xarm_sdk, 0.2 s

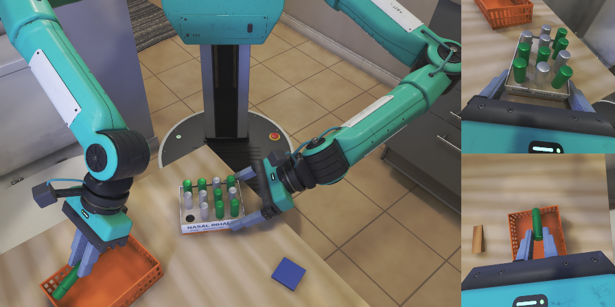R 816 -226 101, 41 -39 -82, -69 -72 0, 17. L 641 24 24, 11 -86 -51, -99 -13 0, 97. Camera 1116 22 696, -68 0 -74, 0 100 0
right.set_servo_cartesian([815.9, -225.7, 101.1, 179.9, -34.5, -43.6])
right.set_gripper_position(132)
left.set_servo_cartesian([641.4, 24.0, 23.8, -179.7, -59.7, -82.8])
left.set_gripper_position(750)

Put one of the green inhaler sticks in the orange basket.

right.set_servo_cartesian([815.9, -226.2, 76.1, 179.8, -34.4, -43.1])
right.set_gripper_position(94)
left.set_servo_cartesian([641.5, 24.1, 22.9, -179.7, -59.2, -82.8])
left.set_gripper_position(712)
